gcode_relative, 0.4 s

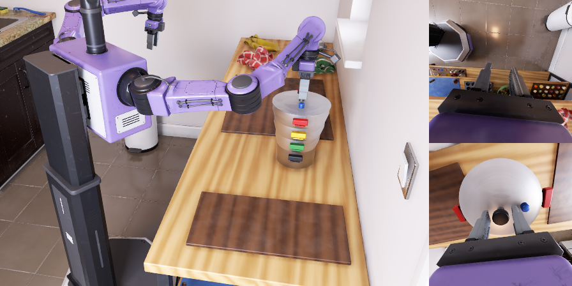R 536 -473 269, 0 1 -100, -82 -57 0, 48. L 519 362 233, -8 15 -98, 87 50 1, 40. Base. Camera -589 -1226 871, 59 62 -52, 73 -69 0

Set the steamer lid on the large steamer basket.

T1 G91 G1 X-0.1 Y14.7 Z33.7
